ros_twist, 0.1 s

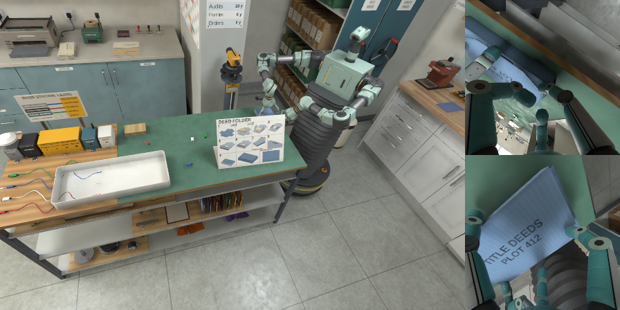R 383 -280 45, -25 -4 -97, -97 2 25, 130, tips 0 -99 137, 41 27 148, -61 35 147. L 402 -142 43, 27 -43 -86, -46 73 -51, 10, tips 0 0 147, 17 -9 108, -16 -10 108. Base. Camera 1660 519 1162, -51 -43 -74, -72 69 10

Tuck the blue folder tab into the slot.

right_twist: {linear: {x: 0.005, y: -0.003, z: 0.011}, angular: {x: -0.05, y: 0.08, z: -0.04}}
right_gripper: {position: 0.128}
right_thumb: {thumb_x: 0.000, thumb_y: 0.000, thumb_z: 0.000}
right_index: {index_x: -0.016, index_y: -0.028, index_z: 0.007}
right_middle: {middle_x: 0.000, middle_y: 0.000, middle_z: 0.000}
left_twist: {linear: {x: 0.000, y: 0.000, z: 0.000}, angular: {x: 0.00, y: 0.00, z: 0.00}}
left_gripper: {position: 0.015}
left_thumb: {thumb_x: 0.000, thumb_y: 0.000, thumb_z: 0.000}
left_index: {index_x: 0.000, index_y: 0.000, index_z: 0.000}
left_middle: {middle_x: 0.000, middle_y: 0.000, middle_z: 0.000}
cmd_vel: {linear: {x: 0.000, y: 0.000}, angular: {z: 0.00}}
